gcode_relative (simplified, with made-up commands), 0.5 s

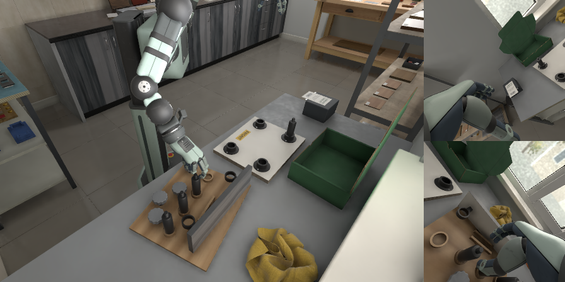R 256 -610 131, 1 1 -100, 86 -52 0, 45, tips 13 10 105, 20 68 105, 6 68 105, -8 34 56. L 490 43 423, 0 1 -100, -91 41 1, 81, tips 13 10 103, 18 -89 104, 3 -89 105, -11 -90 102. Base. Camera 358 -1107 669, -7 76 -65, 100 9 0

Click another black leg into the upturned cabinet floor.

T1 G91 G1 X0.6 Y2.7 Z-48.1 A0.0 B0.0 C0.0 S28.2
T1 M100 (thumb) 0.1 5.8 0.0
T1 M100 (index) 0.0 -6.2 0.0
T1 M100 (middle) 0.0 -7.4 0.0
T2 G91 G1 X0.0 Y-0.3 Z0.0
